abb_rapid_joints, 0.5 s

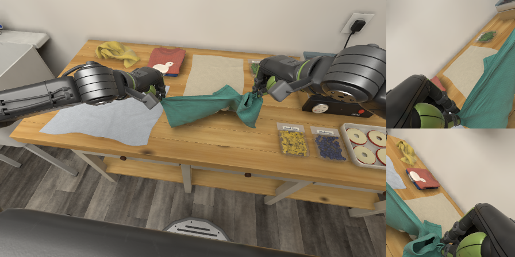R joints 71 52 -63 130 51 -72 48, 470 -113 1083, 21 10 -97, 86 45 23, 0, tips 15 42 125, 23 52 126, 3 47 125, -13 47 121, -28 49 110. L joints 66 62 -72 131 38 -62 59, 474 168 1017, 22 -9 -97, -93 29 -24, 0, tips 16 -44 125, 21 -56 127, 4 -46 125, -12 -47 122, -28 -49 110. Torso joints 469. Base. Head 8 56. Camera 106 10 1426, 55 8 -83, 14 -99 0
T_ROB_R: MoveAbsJ [71.5,52.2,-63.1,130.0,51.5,-71.5,48.1], vmax, fine, tool0;
T_ROB_R: g_MoveTo 0.0;
T_ROB_R: Set_thumb [14.8,41.7,124.6];
T_ROB_R: Set_index [22.7,52.2,126.3];
T_ROB_R: Set_middle [3.1,47.0,125.1];
T_ROB_R: Set_ring [-12.9,47.4,121.3];
T_ROB_R: Set_little [-27.9,49.2,109.6];
T_ROB_L: MoveAbsJ [65.9,62.1,-72.2,131.2,37.6,-62.1,58.6], vmax, fine, tool0;
T_ROB_L: g_MoveTo 0.0;
T_ROB_L: Set_thumb [16.4,-43.9,124.9];
T_ROB_L: Set_index [21.3,-56.1,127.0];
T_ROB_L: Set_middle [3.9,-45.6,124.8];
T_ROB_L: Set_ring [-12.3,-46.9,121.9];
T_ROB_L: Set_little [-28.0,-48.7,109.5];
Set_torso [469.2];
Set_base [0.0,0.0,0.0];
Set_head [8.1,56.0];

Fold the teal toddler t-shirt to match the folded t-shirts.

T_ROB_R: MoveAbsJ [74.7,51.9,-59.5,124.9,52.2,-69.8,46.0], vmax, fine, tool0;
T_ROB_R: Set_thumb [21.7,85.0,97.0];
T_ROB_R: Set_index [17.5,24.5,112.0];
T_ROB_R: Set_middle [5.7,35.0,117.7];
T_ROB_R: Set_ring [-13.0,47.4,121.3];
T_ROB_R: Set_little [-27.7,49.8,109.5];
T_ROB_L: MoveAbsJ [70.7,60.3,-70.3,126.7,40.6,-58.9,54.9], vmax, fine, tool0;
T_ROB_L: Set_thumb [21.4,-87.2,97.0];
T_ROB_L: Set_index [19.0,-27.2,112.8];
T_ROB_L: Set_middle [5.2,-34.2,118.1];
T_ROB_L: Set_ring [-12.3,-47.7,121.9];
T_ROB_L: Set_little [-27.9,-49.1,109.5];
Set_head [7.9,55.9];
